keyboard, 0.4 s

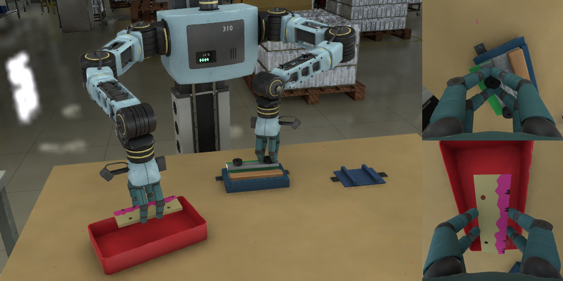R -173 546 829, 0 100 0, -41 0 91, 43, tips 18 -30 131, 19 30 131, -19 30 131, -19 -30 131. L 139 572 1114, 0 100 0, -32 0 -95, 0, tips 20 3 128, 19 -10 130, -19 -3 129, -19 8 131. Base. Camera 1412, -2 42 91, 100 5 0

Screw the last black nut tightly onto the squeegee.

R> x15 L> r1 e22
